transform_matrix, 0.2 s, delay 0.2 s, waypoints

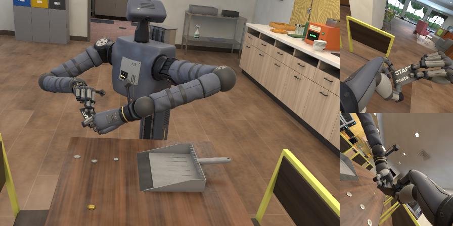R 494 151 154, 54 65 -53, 11 58 81, 0, tips 16 38 124, 25 48 125, 5 49 124, -10 40 60, -21 40 54. L 505 190 121, -16 -79 -59, -99 17 4, 31, tips 15 -16 108, 16 -78 109, 6 -45 63, -10 -42 56, -22 -42 51. Camera 1246 1041 661, -76 -52 -39, -60 79 11
right matrix: -0.834 0.105 0.541 0.494 0.494 0.579 0.649 0.151 -0.245 0.809 -0.535 0.154; gripper: 0.000; thumb: 0.016 0.038 0.124; index: 0.025 0.048 0.125; middle: 0.005 0.049 0.124; ring: -0.010 0.040 0.060; little: -0.021 0.040 0.054
left matrix: -0.066 -0.985 -0.159 0.505 -0.583 0.167 -0.795 0.190 0.809 0.040 -0.586 0.121; gripper: 0.031; thumb: 0.015 -0.016 0.108; index: 0.016 -0.078 0.109; middle: 0.006 -0.045 0.063; ring: -0.010 -0.042 0.056; little: -0.022 -0.042 0.051

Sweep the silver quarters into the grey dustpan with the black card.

right matrix: -0.835 0.105 0.541 0.494 0.491 0.586 0.644 0.150 -0.249 0.804 -0.541 0.155; thumb: 0.019 0.068 0.109; index: 0.018 0.032 0.118; middle: 0.005 0.038 0.117; ring: -0.010 0.040 0.058; little: -0.020 0.040 0.053
left matrix: -0.065 -0.985 -0.160 0.505 -0.584 0.168 -0.795 0.191 0.809 0.041 -0.586 0.121; gripper: 0.024; thumb: 0.015 -0.019 0.108; index: 0.016 -0.075 0.108; ring: -0.010 -0.041 0.057; little: -0.021 -0.041 0.052
